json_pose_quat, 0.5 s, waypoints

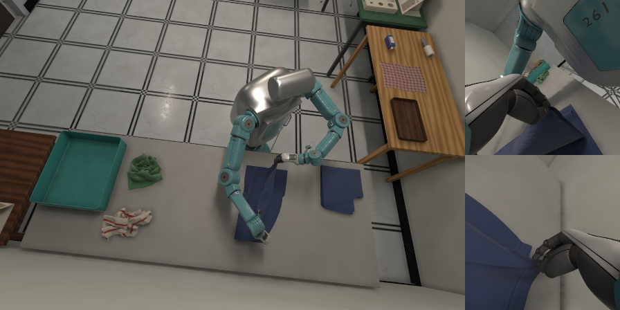R 576 -510 916, -17 -17 -97, 93 31 -21, 0, tips 17 44 122, 28 54 124, 5 57 124. L 321 -151 984, -26 -27 -93, 63 68 -38, 0, tips 13 -44 121, 21 -53 124, 5 -56 125. Base. Camera 481 -713 2195, -27 28 -92, 61 79 6
{"right": {"position": [0.576, -0.510, 0.916], "rotation": [0.018, -0.574, -0.810, 0.120], "gripper": 0.000, "thumb": [0.017, 0.044, 0.122], "index": [0.028, 0.054, 0.124], "middle": [0.005, 0.057, 0.124]}, "left": {"position": [0.321, -0.151, 0.984], "rotation": [0.072, -0.356, -0.915, 0.178], "gripper": 0.000, "thumb": [0.013, -0.044, 0.121], "index": [0.021, -0.053, 0.124], "middle": [0.005, -0.056, 0.125]}, "base": [0.000, 0.000, 0.000]}

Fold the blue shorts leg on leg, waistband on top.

{"right": {"position": [0.558, -0.529, 0.938], "rotation": [0.012, -0.579, -0.810, 0.091], "thumb": [0.019, 0.068, 0.110], "index": [0.020, 0.038, 0.117], "middle": [0.004, 0.049, 0.120]}, "left": {"position": [0.284, -0.192, 1.030], "rotation": [0.071, -0.352, -0.916, 0.178], "thumb": [0.019, -0.066, 0.110], "index": [0.020, -0.036, 0.116], "middle": [0.005, -0.045, 0.120]}}
